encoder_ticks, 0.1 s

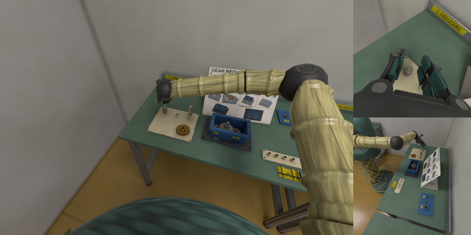R joints 98 8 72 97 52 59 81, 790 260 116, 62 28 -74, 42 -91 1, 40. Torso joints 674. Base. Camera 129 19 666, 68 16 -72, 24 -97 0
3163,2141,2872,3154,2635,2721,2973,40,674,0,0,2048

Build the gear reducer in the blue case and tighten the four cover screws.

3150,2139,2864,3150,2618,2716,2981,40,674,0,0,2048
